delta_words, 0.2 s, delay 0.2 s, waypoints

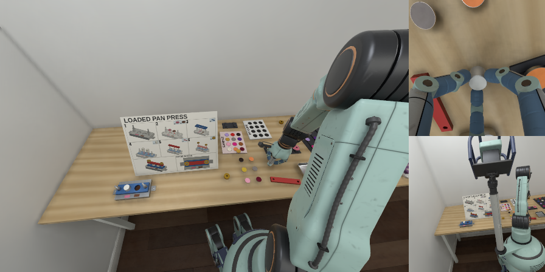R 350 628 355, 1 100 0, 72 -1 70, 22, tips 0 -18 147, 17 10 147, -17 10 147. Base. Camera 659, 0 77 64, 100 0 0

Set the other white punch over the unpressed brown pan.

R up 4 tipaway 1 ccw 1 close 17t500508496i489494494m511494494 B500500500
